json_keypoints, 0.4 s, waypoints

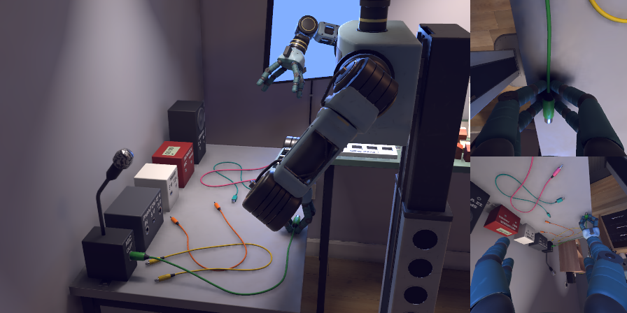R 290 -322 296, 31 60 -74, -89 46 0, 112, tips 19 -66 131, 19 66 131, -19 66 131, -19 -66 131. L 205 21 15, 0 -1 -100, 100 -9 0, 3, tips 19 9 131, 19 -10 131, -19 -16 131, -19 17 131. Base. Camera 137 1140 717, 18 -89 -41, -98 -19 -2
{"right": {"points": [253.4, -393.2, 384.7, 348.9, -351.9, 295.8, 231.9, -291.4, 295.7], "thumb": [18.6, -65.9, 131.1], "index": [18.6, 65.7, 131.2], "middle": [-18.6, 65.8, 131.2], "ring": [-18.6, -65.8, 131.2]}, "left": {"points": [205.3, 22.3, 134.9, 216.8, 20.3, 14.9, 193.5, 22.4, 14.9], "thumb": [18.7, 9.4, 130.9], "index": [18.6, -10.2, 130.9], "middle": [-18.6, -16.3, 131.3], "ring": [-18.6, 16.6, 131.1]}, "base": [0.0, 0.0, 0.000]}

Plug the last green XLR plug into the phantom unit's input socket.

{"right": {"points": [253.7, -392.8, 384.8, 349.2, -351.5, 295.9, 232.2, -291.1, 295.8], "thumb": [18.6, -65.8, 131.2], "middle": [-18.6, 65.7, 131.2], "ring": [-18.6, -65.7, 131.2]}, "left": {"points": [205.3, 22.6, 132.9, 215.3, 21.2, 12.9, 195.2, 22.9, 12.9], "thumb": [18.7, 3.7, 131.1], "index": [18.6, -11.4, 130.8], "middle": [-18.6, -15.7, 131.3], "ring": [-18.6, 15.3, 131.3]}}
